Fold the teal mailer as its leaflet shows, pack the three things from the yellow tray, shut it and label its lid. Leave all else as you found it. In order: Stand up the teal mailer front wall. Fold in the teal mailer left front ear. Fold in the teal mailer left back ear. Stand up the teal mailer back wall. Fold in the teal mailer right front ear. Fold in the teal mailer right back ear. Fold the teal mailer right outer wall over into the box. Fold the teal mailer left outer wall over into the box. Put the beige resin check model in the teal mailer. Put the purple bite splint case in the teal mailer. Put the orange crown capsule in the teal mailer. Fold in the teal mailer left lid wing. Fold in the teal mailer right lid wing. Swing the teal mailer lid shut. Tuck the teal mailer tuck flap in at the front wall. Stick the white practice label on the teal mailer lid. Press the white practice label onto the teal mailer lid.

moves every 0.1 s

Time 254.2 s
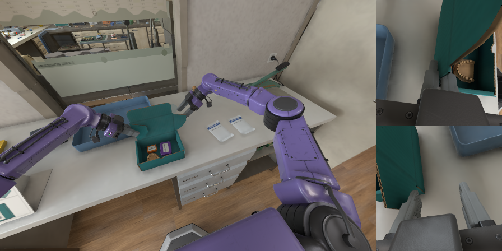C546 R488616384433571477468500595060e572565327 L440616351567570523532500405007e379578258

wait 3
R499501501
hold
R498501500
hold
hold
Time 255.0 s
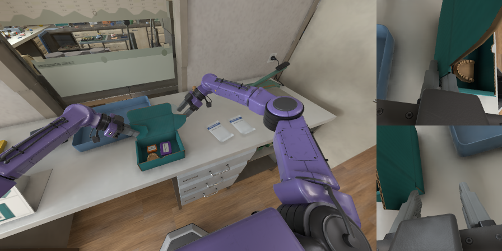C546 R488616384433571477468500595060e572565327 L440616351567570523532500405007e379578258

hold
R503500499500499499500
R506500496500498499500
R509500487
R508501479e525499493
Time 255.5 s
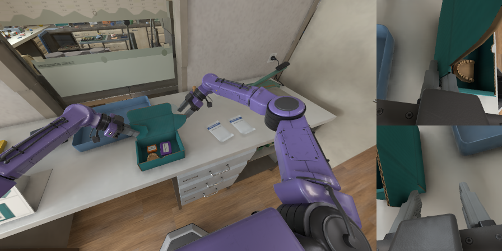C546 R489616383434571477467500594060e573565327 L440616351567570523532500405007e379578258

R504500471
R497500467
R489500467
R481500468
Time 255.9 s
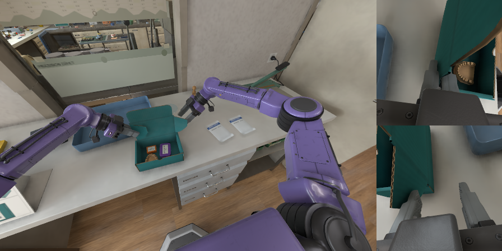C546 R490616372434571477467500594060e582564324 L440616351568570522531500405008e379578259

R475500473
R471500478
R471500487
R473500494
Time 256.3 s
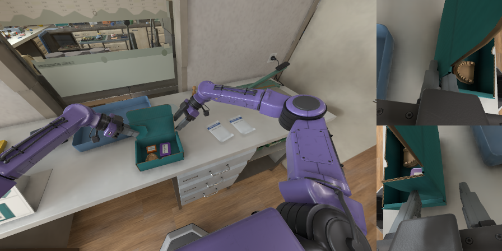C546 R483616365434571476466500594060e581562324 L439616351568570522531500405007e379578259

R479501500
R486501502499500501460
R494501502500500501460
R498500502500501500460
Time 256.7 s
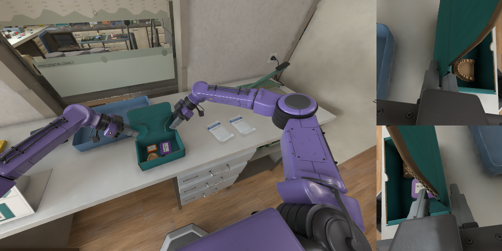C546 R476616364434571476466500594022e577562326 L440616351567570523532500405007e379578258

R499500501500501500478
hold
hold
hold
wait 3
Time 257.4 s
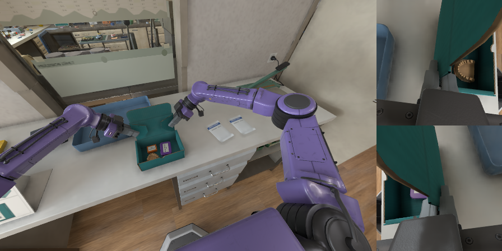C546 R476616364434571476466501594008e576562326 L440616351567570523532500405007e379578258

R500500500500500500540
R504500499500500500540
R510500499500501500540
R523500503500501500520
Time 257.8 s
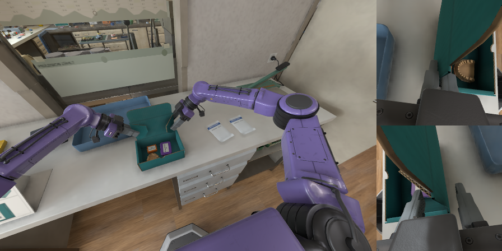C546 R478616364434571476466501594059e578562325 L440616351567570523532500405007e379578258

R533498511501501500505
R533485529501500498500
R524470544502500495500
R508453549503500490500
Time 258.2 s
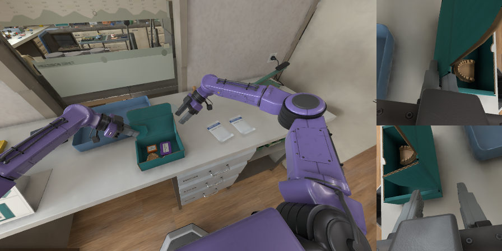C546 R488610374436573477467500594054e580561324 L439616351567570523532500405007e378578258

R493444544505500487500
R476439531506499485500
R463442518506500484500
R449453503505500485500
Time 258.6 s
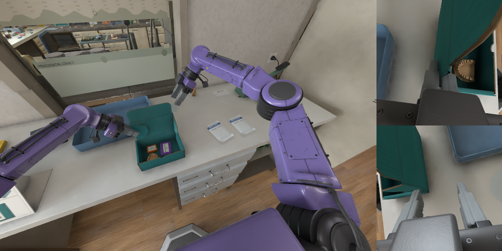C546 R481591384449584481466500594054e561552326 L440616351567570523532500405007e379578258

R439466490505500487500
R430480478504500490500
R425491470503500493500
R424499464502500495500
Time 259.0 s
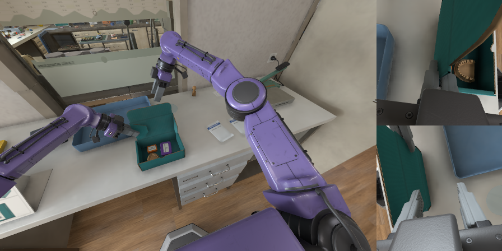C546 R462584378458590485466500594054e536549322 L440616351567570523532500405007e379578258

R428503462
R448502472
R472501485
hold
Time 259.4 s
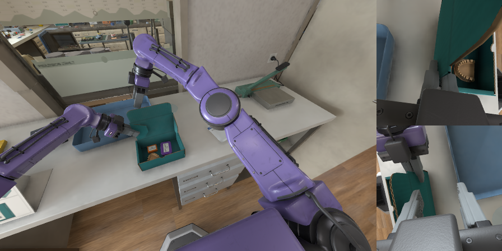C546 R442585368461591486466500594054e520552316 L440616351568570523532500405007e379578259

hold
hold
hold
R503499491e525486508
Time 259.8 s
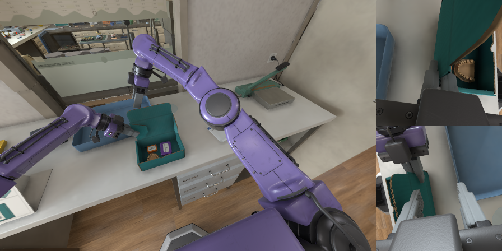C546 R442585368460591485466500594054e519552315 L440616351567570523532500405007e379578258

R507498481e542475511
R511499473
R512503471
R511510472
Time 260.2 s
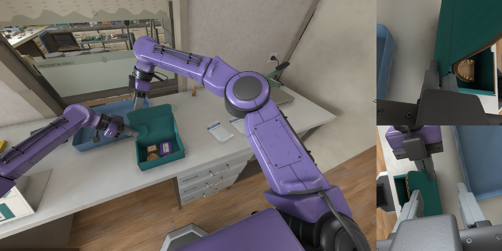C546 R445585360460591486467500594054e533543319 L440616351567570523532500405007e379578258

R509517474
R508523478
R507527482
R505529487500499499500
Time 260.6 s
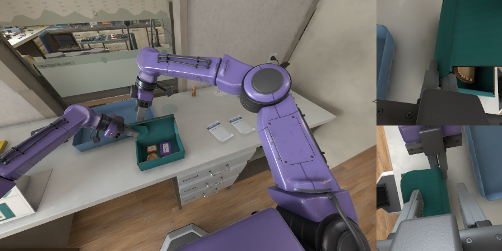C546 R447590353460590486467500594054e542539320 L440616351567570523532501405007e379578259

R504528492
R503524495
R502519498
R501514499
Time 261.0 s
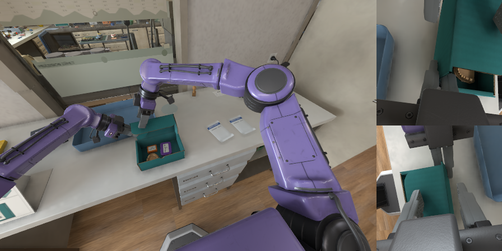C546 R449597350460590486466500594054e545540320 L440616351567570523532501405007e379578258

R500510501
L498502500499499500540
L497501498499498500540
L489499493499497500540
